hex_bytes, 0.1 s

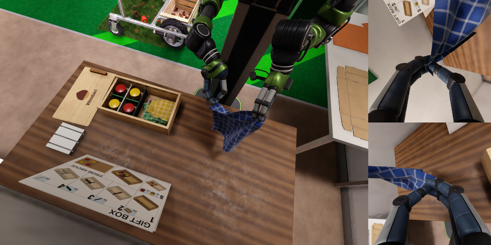R 157 546 347, 10 74 -67, -81 45 38, 0, tips 0 -3 144, 12 1 145, -12 3 146. L 275 461 242, -34 55 -76, 64 73 24, 0, tips 0 4 146, 12 -2 147, -12 -6 147. Base. Camera 813, 6 91 41, 100 -7 0

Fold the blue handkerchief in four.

7EC7D881B8348467B8FFF8008008008008008008008008007EB7D280F8017F38C4FFF800800800800800800800800800800800800
